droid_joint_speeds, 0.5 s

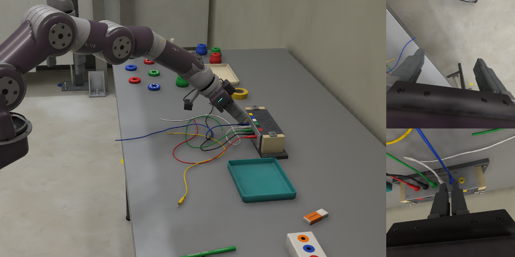R joints 18 56 41 24 -50 28 72, 671 -473 69, 45 -53 -72, 77 64 2, 11. L joints -35 24 11 91 0 55 35, 412 -53 213, 0 0 -100, 0 100 0, 94. Torso joints 708. Camera -587 -1028 727, 77 44 -46, 51 -86 3

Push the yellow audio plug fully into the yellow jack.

[0.19, -0.57, 0.17, 0.50, 0.76, 0.35, 0.20, 0.89, 0.00, 0.01, 0.00, -0.01, 0.00, 0.01, 0.00, 0.00, 0.000]
